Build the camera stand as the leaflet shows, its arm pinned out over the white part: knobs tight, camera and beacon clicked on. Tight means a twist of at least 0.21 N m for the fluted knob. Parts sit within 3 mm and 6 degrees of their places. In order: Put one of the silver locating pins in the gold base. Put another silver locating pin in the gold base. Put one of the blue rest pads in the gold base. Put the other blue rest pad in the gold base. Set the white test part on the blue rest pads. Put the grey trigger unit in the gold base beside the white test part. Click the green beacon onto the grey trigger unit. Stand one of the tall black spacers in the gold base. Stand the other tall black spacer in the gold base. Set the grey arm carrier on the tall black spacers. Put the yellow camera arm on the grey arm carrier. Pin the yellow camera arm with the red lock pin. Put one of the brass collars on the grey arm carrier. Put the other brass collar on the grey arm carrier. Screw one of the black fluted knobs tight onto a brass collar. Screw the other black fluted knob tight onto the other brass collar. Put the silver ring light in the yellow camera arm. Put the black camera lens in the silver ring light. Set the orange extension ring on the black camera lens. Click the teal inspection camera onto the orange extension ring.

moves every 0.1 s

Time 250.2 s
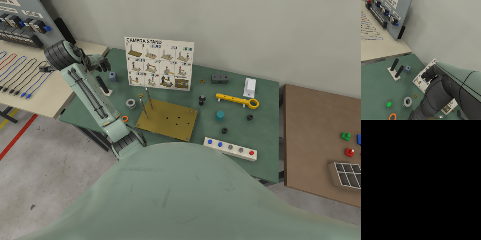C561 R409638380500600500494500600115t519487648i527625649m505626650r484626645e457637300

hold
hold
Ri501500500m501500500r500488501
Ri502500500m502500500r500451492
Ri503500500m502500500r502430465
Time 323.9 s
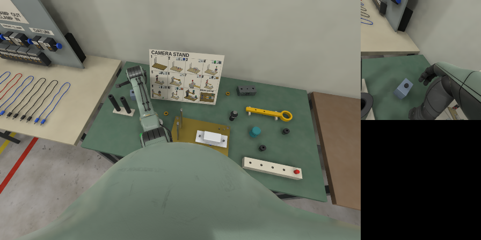C561 R437694415500600500471500596079t519507649i531605650m508605650r487548580e479641306

hold
hold
hold
hold
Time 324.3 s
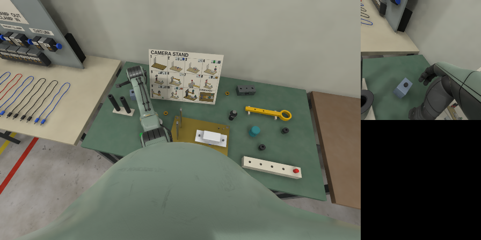C561 R437694415500600500471500596079t519507649i531605650m508605650r487548580e479641306

hold
R495499501500502500500
R487501504500505500500
R479502504500506500500
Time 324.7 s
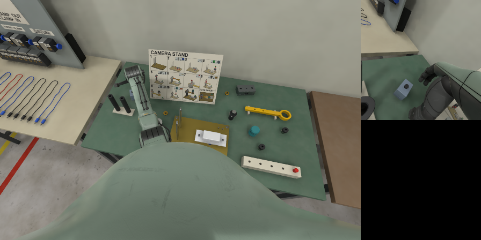C561 R434694416500600500475500597079t519507649i531605650m508605650r487548580e476639308

R475503501500506500500
R480504498501504500500
R489505498501502500500
R496504499
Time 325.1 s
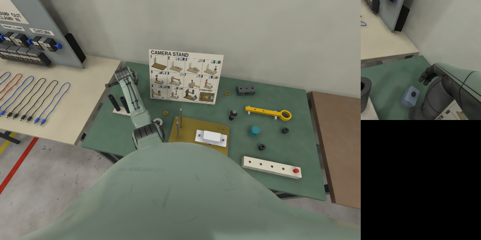C561 R426696416500600500481500598079t519507649i531605650m508605650r487548580e472637309

hold
R500501500
hold
hold
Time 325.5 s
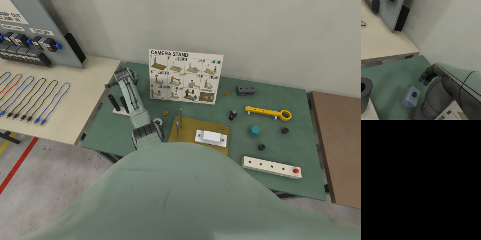C561 R426696416500600501481499598079t519507649i531605650m508605650r487548580e472637308

hold
R501500500
hold
hold
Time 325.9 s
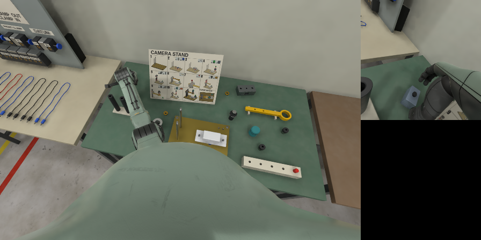C561 R426696416500600501481499598079t519507649i531605650m508605650r487548580e472637308

hold
R499507502t500504500i500497500m500497500
R498514504499501500500t500505500i500495500m500495500
R498519504t500505500i500495500m500495500
